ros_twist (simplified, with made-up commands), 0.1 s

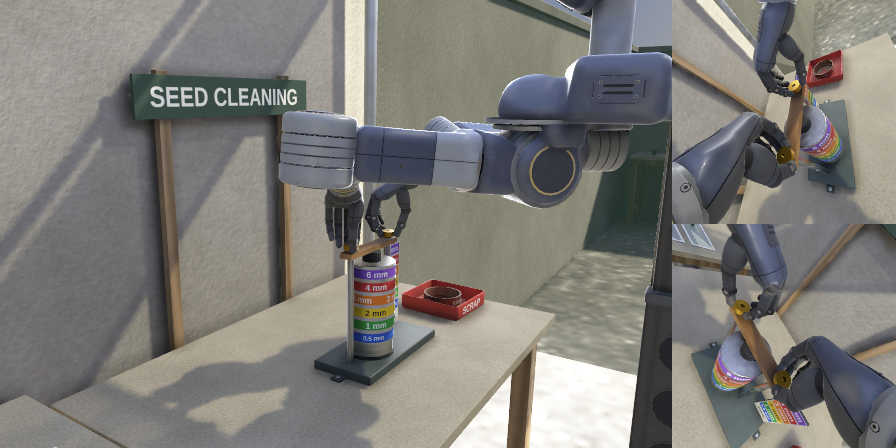R 461 -77 276, 0 0 -100, 86 51 1, 20, tips 16 30 124, 21 65 125, 4 66 126, -13 60 122, -28 61 109. L 462 70 275, 0 0 -100, -51 86 0, 20, tips 16 -30 124, 21 -64 125, 4 -66 125, -13 -60 122, -28 -62 109. Base. Camera -138 1008 561, 55 -81 -21, -83 -56 0

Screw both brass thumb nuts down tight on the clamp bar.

right_twist: {linear: {x: 0.000, y: 0.000, z: 0.000}, angular: {x: -0.08, y: -0.03, z: -1.63}}
right_gripper: {position: 0.005}
right_thumb: {thumb_x: 0.000, thumb_y: 0.000, thumb_z: 0.000}
right_index: {index_x: 0.000, index_y: 0.000, index_z: 0.000}
right_middle: {middle_x: 0.000, middle_y: 0.000, middle_z: 0.000}
right_ring: {ring_x: 0.000, ring_y: 0.000, ring_z: 0.000}
right_little: {little_x: 0.000, little_y: 0.000, little_z: 0.000}
left_twist: {linear: {x: -0.009, y: 0.001, z: -0.002}, angular: {x: -0.02, y: 0.05, z: -1.62}}
left_gripper: {position: 0.005}
left_thumb: {thumb_x: -0.015, thumb_y: 0.001, thumb_z: 0.000}
left_index: {index_x: 0.000, index_y: 0.000, index_z: 0.000}
left_middle: {middle_x: 0.000, middle_y: 0.000, middle_z: 0.000}
left_ring: {ring_x: 0.000, ring_y: 0.000, ring_z: 0.000}
left_little: {little_x: 0.000, little_y: 0.000, little_z: 0.000}
cmd_vel: {linear: {x: 0.000, y: 0.000}, angular: {z: 0.00}}
